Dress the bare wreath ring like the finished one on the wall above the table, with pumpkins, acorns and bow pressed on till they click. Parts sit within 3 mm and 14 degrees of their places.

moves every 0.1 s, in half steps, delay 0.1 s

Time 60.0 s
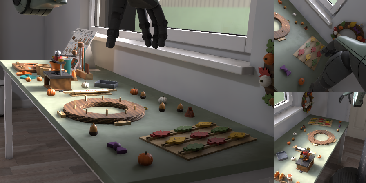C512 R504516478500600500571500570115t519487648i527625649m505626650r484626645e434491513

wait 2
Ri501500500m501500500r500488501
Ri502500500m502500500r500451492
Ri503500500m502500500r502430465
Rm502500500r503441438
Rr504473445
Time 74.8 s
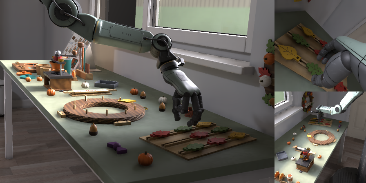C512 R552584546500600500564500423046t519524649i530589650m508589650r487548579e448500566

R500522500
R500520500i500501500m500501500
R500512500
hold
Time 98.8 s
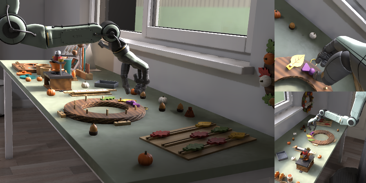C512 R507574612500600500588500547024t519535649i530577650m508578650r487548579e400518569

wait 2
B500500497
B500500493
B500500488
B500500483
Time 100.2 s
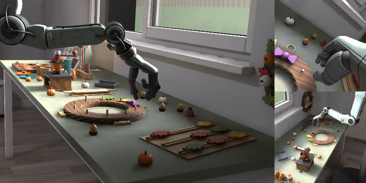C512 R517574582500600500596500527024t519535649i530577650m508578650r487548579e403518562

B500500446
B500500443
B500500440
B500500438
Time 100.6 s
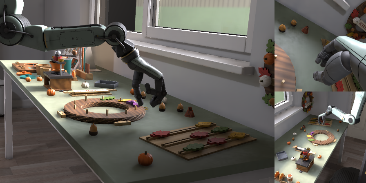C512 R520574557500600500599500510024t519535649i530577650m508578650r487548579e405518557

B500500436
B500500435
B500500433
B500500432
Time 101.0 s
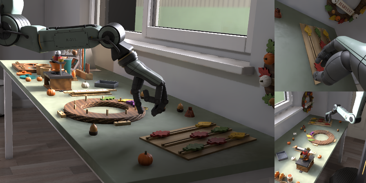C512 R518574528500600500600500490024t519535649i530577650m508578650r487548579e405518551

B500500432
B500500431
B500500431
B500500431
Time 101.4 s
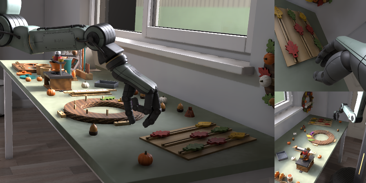C512 R510574497500600500595500469024t519535649i530577650m508578650r487548579e405518544

B500500432
B500500434
B500500435
B500500437
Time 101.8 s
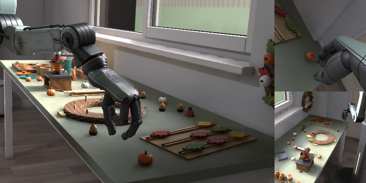C512 R495574470500600500587500450024t519535649i530577650m508578650r487548579e402518538

B500500439
B500500442
B500500444
B500500447
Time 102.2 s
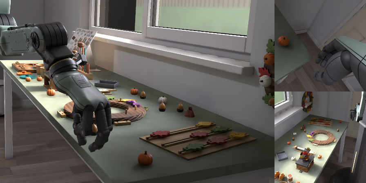C512 R478574449500600500576500435024t519535649i530577650m508578650r487548579e399518533

B500500451
B500500455
B500500458
R502500500 B500500462
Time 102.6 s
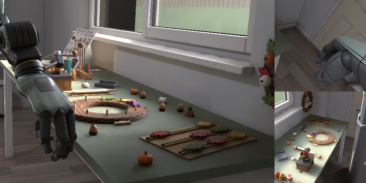C512 R461574435500600500565500424024t519535649i530577650m508578650r487548579e396518529

B500500466
B500500471
B500500475
B500500480
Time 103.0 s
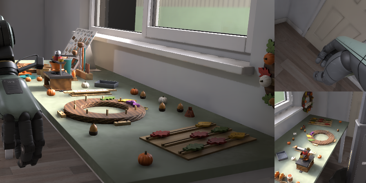C512 R449574426500600500557500418024t519535649i530577650m508578650r487548579e394518527

B500500485
R502500502 B500500490
B500500495
B503500499
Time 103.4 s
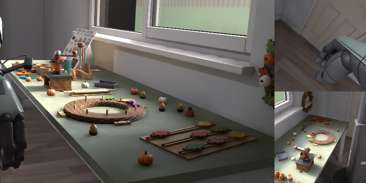C512 R444574423500600500553500415024t519535649i530577650m508578650r487548579e394518527

B513500500
B526500500
B537500500
B546500500
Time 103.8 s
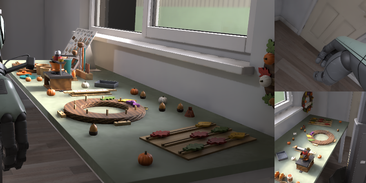C512 R450573419501600500553499415024t519535649i530577650m508578650r487548579e401518520

B550500500
B550500500
B547500500
B540500500
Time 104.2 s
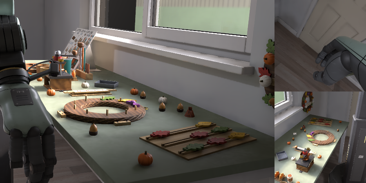C512 R467574403500600500553500415024t519535649i530577650m508578650r487548579e418518505

B529500500
B516500500
hold
hold
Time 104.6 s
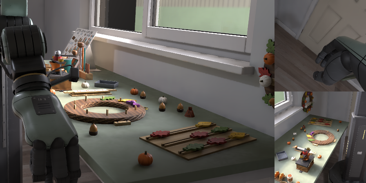C512 R475574396500600500553501415024t519535649i530577650m508578650r487548579e424518500

hold
hold
hold
hold
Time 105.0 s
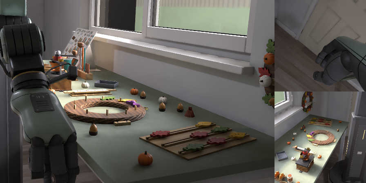C512 R475574397500600500553500415024t519535649i530577650m508578650r487548579e424518500

hold
hold
R511500526500484500500t501497500i500503500m500503500
R525500551500464500500t501493500i500507500m500506500
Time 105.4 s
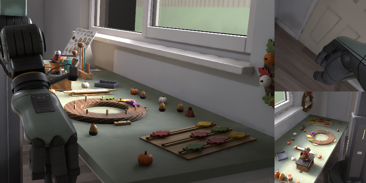C512 R475574397500600500555500416024t519535649i530577650m508578650r487548579e424518501

R536500573500450500500t500490500i500510500m500509500
R540500589500438500500t500489500i500511500m500511500
R542500597500434500500t500489500i500511500m500511500
R544500597502434500500t500492500m500508500
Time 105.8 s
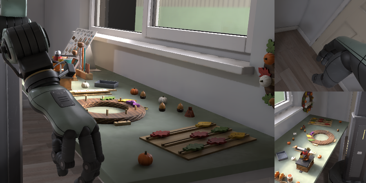C512 R483574414499600499584500445047t519523649i530589650m508589650r487548579e421518507

R546500597502432500500
R546502597502432498500
R545502599504434498500
R545500599504434500500
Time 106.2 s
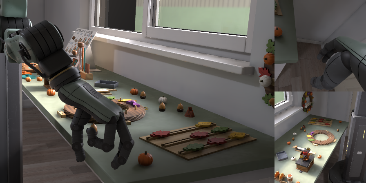C512 R493574436500600499600500493059t519517649i530595650m508595650r487548579e421518509

R544500597502432500500
R544500597502432500500
R546500597504434500500
R546500597504434500500
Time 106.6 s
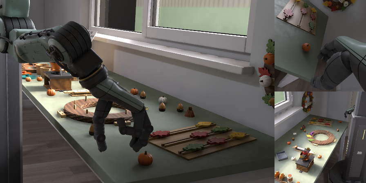C512 R502574458499600499590501544059t519517649i530595650m508595650r487548579e424518506

R544500597502432500500
R545500599502432500500
R547500599504434500500
R546498597504434500500
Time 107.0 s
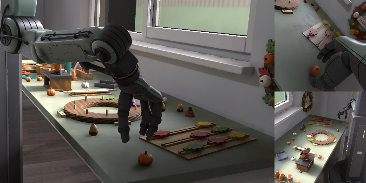C512 R512574480499600498557502582059t519517649i530595650m508595650r487548579e432517503

R544498597502434500500
R544500597502434500500
R546500597504432500500
R547500599504432500500
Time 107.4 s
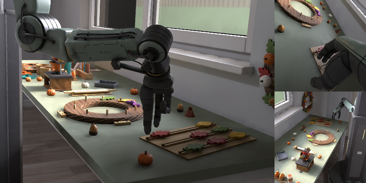C512 R522574501500600499509501600059t519517649i530595650m508595650r487548579e447514501

R547500599502434500500
R544498597502434500500
R542498593502436500500
R542500587502442500500
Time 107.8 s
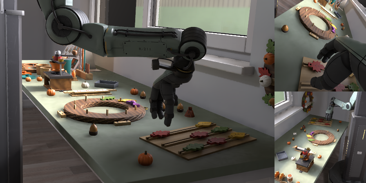C512 R532574523500600499458500591059t519517649i530595650m508595650r487548579e468506507

R532512569502454500500
R521528547500468498500
R511524524500484498500
hold
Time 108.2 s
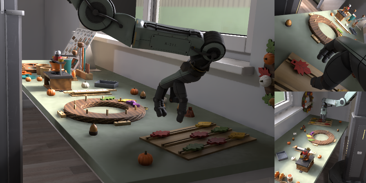C512 R538578537500600499432501573059t519517649i530595650m508595650r487548579e481498514

hold
hold
hold
R488506486500504500500t500503500i500498500m500497500
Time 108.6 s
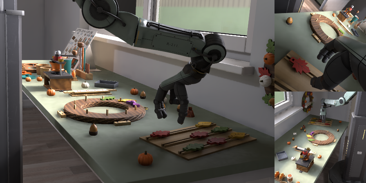C512 R539579536500600499431500573059t519517649i530595650m508595650r487548579e481498514

R473510473502506500500t500504500i500499500m500498499
R467512467502508500500t501509499i500497500m500496499r500500498
R471516469500508500500t500501500m500498500r500500501
R479520477t500504500i500497500m500497500r500501500
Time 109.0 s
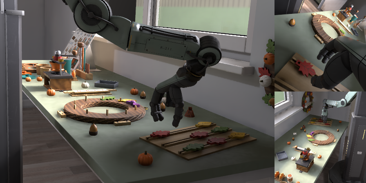C512 R533581531500600500435500576050t520523648i530593650m508592649r487548578e473504510

R488522486500502500500t500497500i500499500m500500501r500500501
R494524492t500498500m500501500
R496522498
R500520500
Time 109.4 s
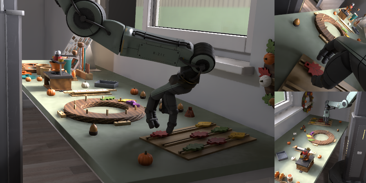C512 R531586528500600500436500577051t520521648i530591650m508592650r487548580e472504509

R500520500
hold
R500502500
hold
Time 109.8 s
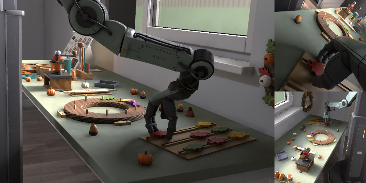C512 R531589528500600500436500577051t520521648i530591650m508592650r487548580e473503509

hold
Rt500501500i500499500m500498500
Rt500505500i500495500m500495500
Rt500508500i500492500m500492500
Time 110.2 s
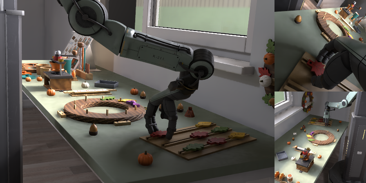C512 R531589528500600500436500577050t520522648i530591650m508591650r487548580e473504509

Rt500511500i500490500m500490500
Rt500499500i501500500m500499500
Rt500506499i500499500m500498499r500500499
Rt501513498i499497499m500496498r500500496
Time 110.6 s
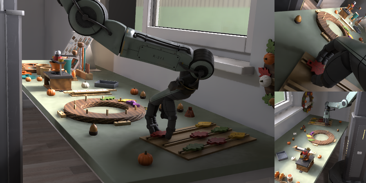C512 R531589528500600500436500577044t519524649i531586650m508587650r487548579e473504510

Rt501516497i499494499m500493498
Rr500500496
Rt501516496i499492498m500490497r500500497
Rt501516497r500500497
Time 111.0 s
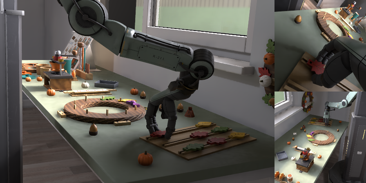C512 R531589528500600500436500577041t520526649i531586650m508587650r487548574e473504509

Rr500500497
Rr500501497
R500494500
R500470500500502500500m499491498r500501497
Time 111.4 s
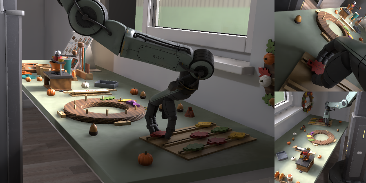C512 R531589528500600500436500577041t520525649i531585650m509587650r487549571e473504510

R498448506500506500500
R493444528500524500500
R485450552500542500500r500502499
R480468571500556502500
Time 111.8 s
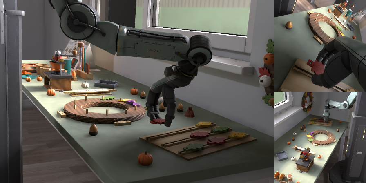C512 R529577534501600500451501587041t520525649i530585650m508586650r487550568e463509511

R478488583502566502500
R476500585502570500500
R476502587502570500500
R478500583502568500500
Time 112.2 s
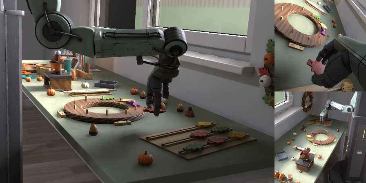C512 R524576552499600499501501600041t520525649i530585650m508586650r487551568e444515513

R480500577502564498500
R482500570502558498500
R484500562502552498500
R483500558502548498500
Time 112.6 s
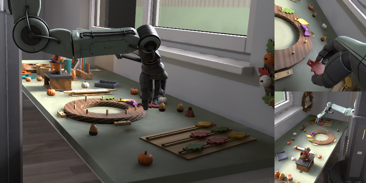C512 R520576568499600499544501590041t520525649i530585650m508586650r487551568e430518514

R483502556502546498500
R485502552502544498500
R487500550502540500500
R487500548500538500500
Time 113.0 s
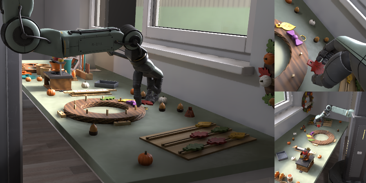C512 R517576579499600500571501570041t520525649i530585650m508586650r487551568e424518513

R489506544500536498500
R489516540502534498500
R493514526502522500500
R498504510
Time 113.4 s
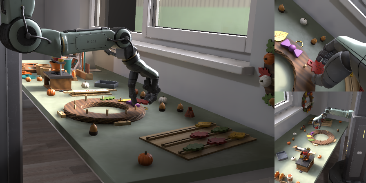C512 R515578588500600500586500551041t520525649i530585650m508586650r487551568e424518515

R500500502
hold
hold
hold
R496508496
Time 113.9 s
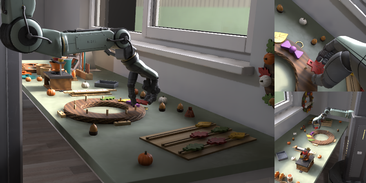C512 R515578588500600500586500551041t520525649i530585650m508586650r487551568e424518515

R492516494500502500500
R494516494
R498512498
R500512500
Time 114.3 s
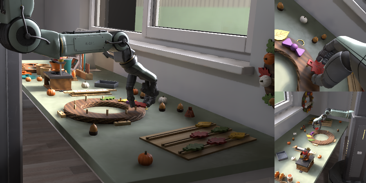C512 R514581587500600500586500550041t520525649i530585650m508586650r487551568e423518514

R500510500500500498500
R500508500
R500508500
R500506500
